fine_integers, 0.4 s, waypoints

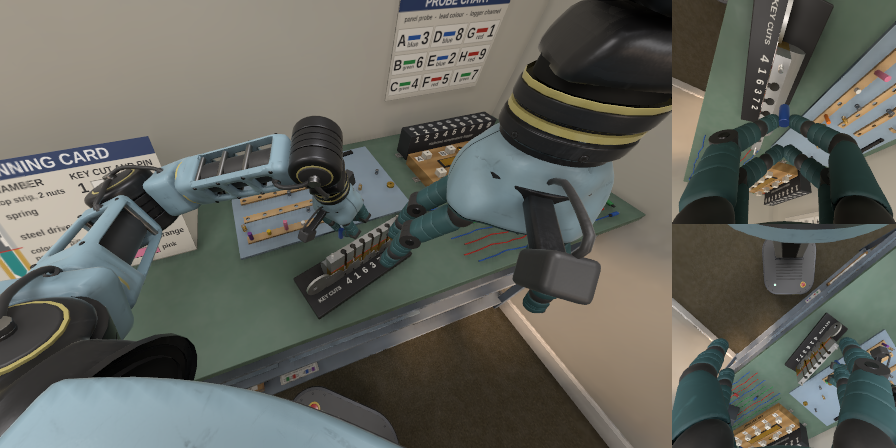R 282 -44 365, 0 0 -100, 0 100 0, 112, tips 19 -66 131, 19 66 131, -19 66 131, -19 -66 131. L 435 118 185, 33 -10 -94, 29 96 0, 7, tips 19 11 130, 19 -12 130, -19 -6 128, -19 6 128. Base. Head 20 50. Camera 125 27 571, 60 22 -77, 34 -94 0
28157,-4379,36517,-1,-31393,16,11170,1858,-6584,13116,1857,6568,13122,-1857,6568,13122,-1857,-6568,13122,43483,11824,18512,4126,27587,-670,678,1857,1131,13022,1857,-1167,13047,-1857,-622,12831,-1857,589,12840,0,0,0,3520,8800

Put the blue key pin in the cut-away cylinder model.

28164,-4377,36513,-2,-31407,8,11170,1858,-6583,13117,1857,6567,13123,-1857,6567,13123,-1857,-6567,13123,42329,10847,17302,4754,27584,-830,0,1857,371,12726,1857,88,12496,-1857,43,12523,-1857,-69,12535,3,16,-3,3520,8800
